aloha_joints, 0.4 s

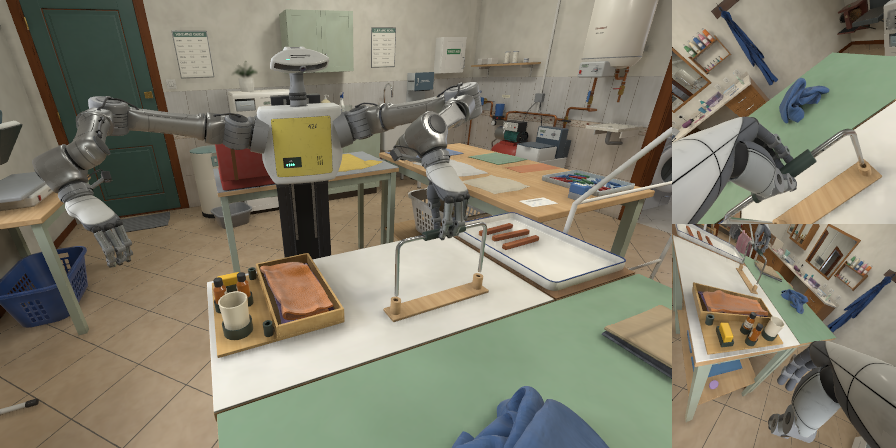R joints 74 95 -80 97 126 -49 -40, 601 -504 967, 0 0 -100, 70 71 0, 42, tips 14 22 134, 25 80 136, 7 80 136, -11 80 132. L joints 90 65 -90 106 62 -64 80, 736 255 1005, 0 -1 -100, -98 -18 0, 16, tips 16 -39 136, 27 -71 137, 7 -71 137, -11 -40 112. Torso joints 660. Base. Camera 1399 -105 1344, -90 15 -41, 18 98 -3
[1.577, 1.141, -1.570, 1.847, 1.085, -1.124, 1.399, 0.15, 0.016, -0.039, 0.136, 0.027, -0.071, 0.137, 0.007, -0.071, 0.137, -0.011, -0.040, 0.112, 1.298, 1.664, -1.396, 1.687, 2.192, -0.851, -0.694, 0.41, 0.014, 0.022, 0.134, 0.025, 0.080, 0.136, 0.007, 0.080, 0.136, -0.011, 0.080, 0.132, 0.660, 0.000, 0.000, 0.000]

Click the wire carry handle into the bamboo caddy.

[1.605, 1.145, -1.554, 1.847, 1.121, -1.149, 1.377, 0.01, 0.023, -0.070, 0.123, 0.025, -0.057, 0.133, 0.006, -0.057, 0.132, -0.011, -0.039, 0.112, 1.297, 1.665, -1.396, 1.687, 2.192, -0.850, -0.695, 0.41, 0.014, 0.022, 0.134, 0.025, 0.080, 0.136, 0.007, 0.079, 0.136, -0.011, 0.080, 0.131, 0.660, 0.000, 0.000, 0.000]
